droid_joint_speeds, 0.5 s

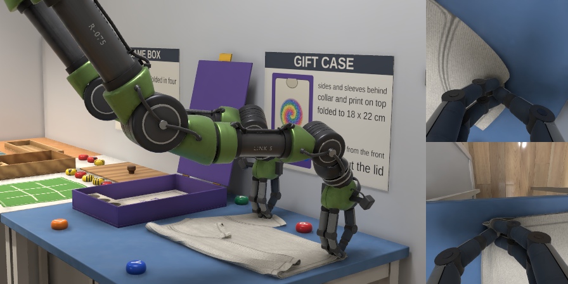R joints 0 26 60 14 -51 156, 679 -205 18, -5 -2 -100, -95 -31 5, 0, tips 0 -9 145, 12 4 146, -12 3 146. L joints -14 29 56 -28 -58 -131, 671 113 17, -4 -1 -100, 90 43 -4, 0, tips 0 3 144, 12 -5 146, -12 1 145. Torso joints 681. Base. Camera -57 -1355 454, 37 92 -16, 93 -37 0

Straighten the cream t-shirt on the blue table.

[0.02, -0.14, 0.24, 0.06, 0.02, -0.04, 1.00, 0.000, 0.000, 0.000, 0.000, 0.000, 0.000, 0.000, 0.000, 0.000, -0.05, -0.18, 0.38, -0.04, -0.12, -0.03, 1.00, 0.000, 0.000, 0.000, 0.000, 0.000, 0.000, 0.000, 0.000, 0.000, 0.000, 0.000, 0.000, 0.000]
